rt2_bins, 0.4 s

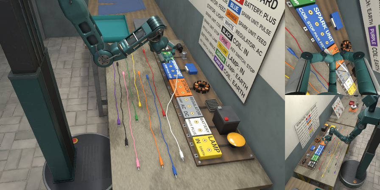R 528 75 155, 57 4 -82, 49 -82 30, 0, tips 0 -5 134, 9 5 137, -9 5 137. Base. Camera 233 -894 755, 13 75 -65, 99 -14 3

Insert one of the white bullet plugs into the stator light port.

0 138 107 128 88 103 161 255 128 128 128 128 128 128 128 127 128 128 128 128
